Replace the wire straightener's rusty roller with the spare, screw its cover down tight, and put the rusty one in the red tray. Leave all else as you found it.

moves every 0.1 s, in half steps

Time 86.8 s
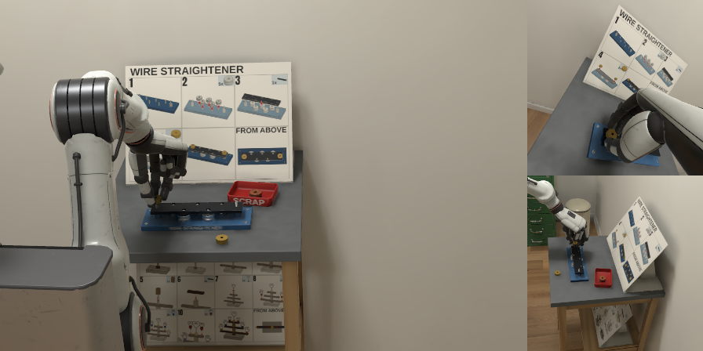C526 R427731694500600500535500594016t522546676i533585678m509584678r485561579l469560572e425627566

R501510498
R501510498
R501506498
R501498498t500511497
Rt500512497m500495498
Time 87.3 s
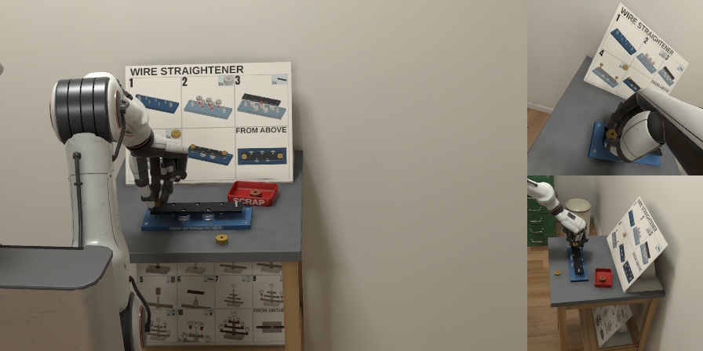C526 R427733694500600500535500594016t522546677i533584678m509584678r485561579l469560572e424627567

R501498498
Ri499495499
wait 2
R501498498500518500500
R501498498500536500500t500509497i499496498m500496498
R500500500500556500500t500510497m500495498
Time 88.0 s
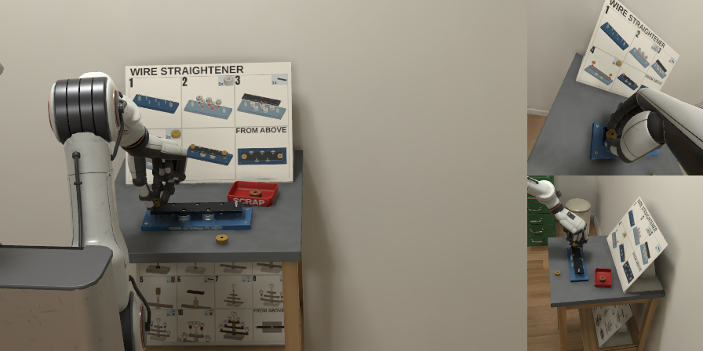C526 R427733694499600500551500586016t521546676i533585678m509584678r485561579l469560572e424627568

R500500500500570500500t500511497i499495498m500494498
R500498500499562497500t501513496
R498500499499546497500t501514496i499495498m500493497
R501500498498524499500
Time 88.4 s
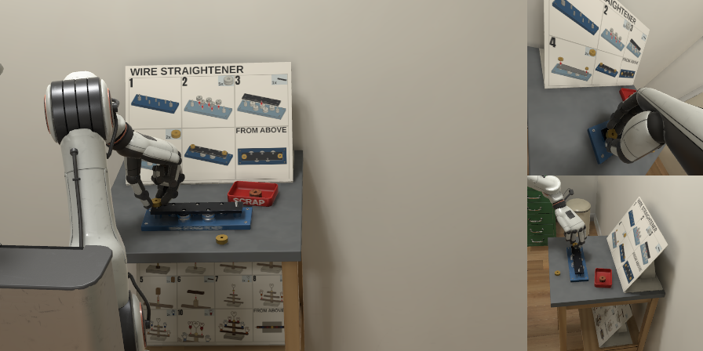C526 R427733694500600501580499560016t521546676i533584677m509584678r485561579l469560572e420630575

R501498498t502514496
hold
R501498498500500500500
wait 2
Rt501507498i500497499m500497499
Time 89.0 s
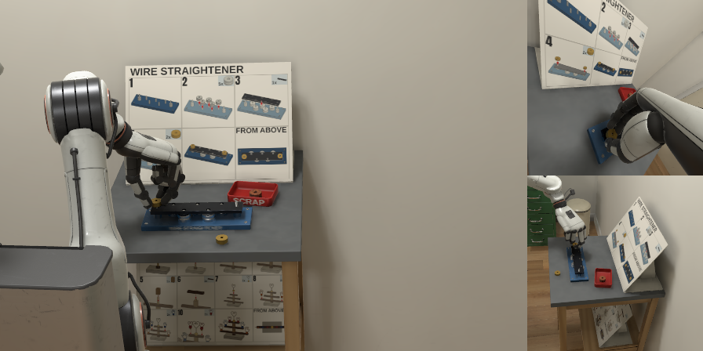C526 R427733694500600500582500557016t521547676i533584677m509584678r485561579l469560572e419631576

R501498498500498500500t500499500i500499500m500499500
Ri500501500m500501500
R501500498500502500500t500499500i500502500m500502500
Rt500498500i500503500m500503500
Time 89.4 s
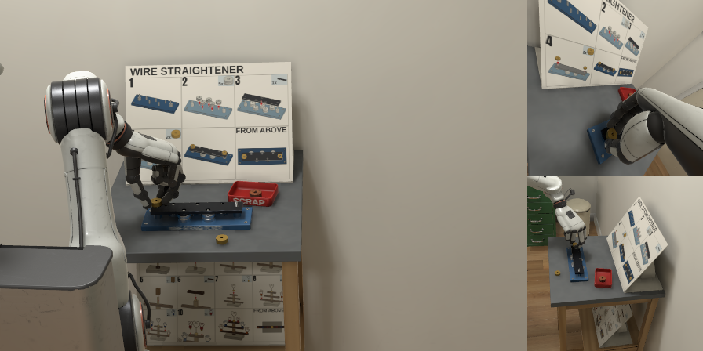C526 R427733694500600500582500557020t521544676i534586677m509586678r485561579l469560572e419631577

Rt500497500i500503500m500503500
R506498501t500492500i500509500m500511500r500498505l501498504
R510500507l500498504
R508500526i500507501m500507500r500498510l501497508
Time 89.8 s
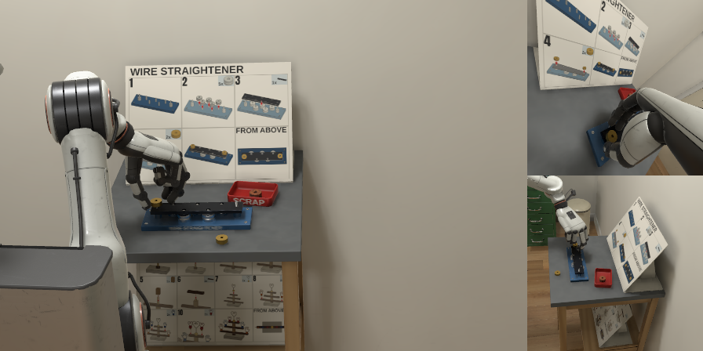C526 R428733696500600500582500557037t521537676i534595677m509596678r485559584l469557576e419631577

R507500543r500499507l500499505
R520498542t501501500r500500505l500500504
R539498529r500500503l501500502
R548496505t499504500r500500503l501500502
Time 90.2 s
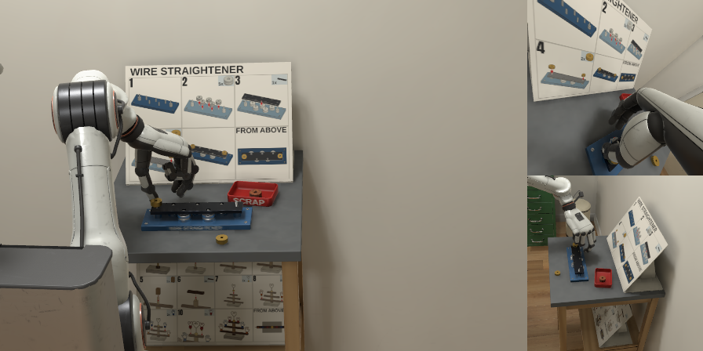C526 R433733704500600500582500557041t524534677i534597678m509597678r486558591l469556582e420635584

R543498483l501500502
R530498463t495503499r500499502l500500502
R511498452t493499499
R486500454t493495500l501499501
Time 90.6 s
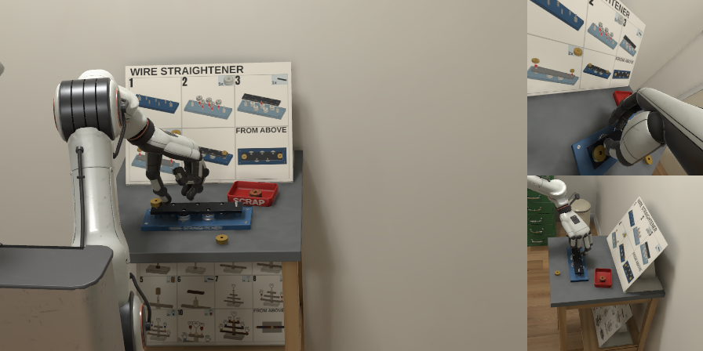C526 R438733697500600501583500556032t521543675i534597678m509597678r486557594l469556584e422632579

R468500465t495492501l501499501
R457500489t498490502
R458500509t501491502
R471500529t505494501
